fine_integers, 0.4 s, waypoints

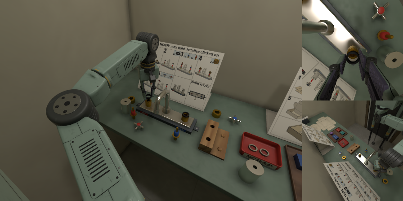R 700 344 104, 0 0 -100, -73 69 0, 29. Base. Head 31 40. Camera 229 44 523, 66 40 -64, 52 -86 0
69976,34416,10419,12420,-28838,65,2939,0,0,0,5437,6907

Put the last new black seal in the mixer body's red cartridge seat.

70009,34488,9090,12322,-28910,54,2017,5,11,0,5430,6908
